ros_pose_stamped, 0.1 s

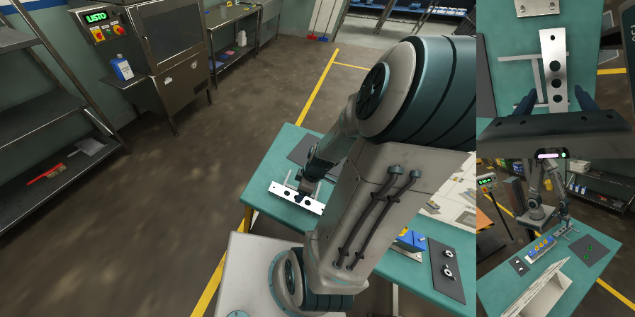R 361 -29 74, 0 0 -100, -95 32 0, 75. Base. Camera -1 164 688, 62 11 -78, 17 -98 0
pose: {position: {x: 0.3614, y: -0.0289, z: 0.0738}, orientation: {x: 0.583, y: -0.813, z: -0.001, w: 0.001}}
gripper: {position: 0.0752}
base: {forward: 0.0000, left: 0.0000, turn_left: 0.000}

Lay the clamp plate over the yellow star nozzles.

pose: {position: {x: 0.3614, y: -0.0274, z: 0.0687}, orientation: {x: 0.583, y: -0.813, z: -0.002, w: -0.001}}
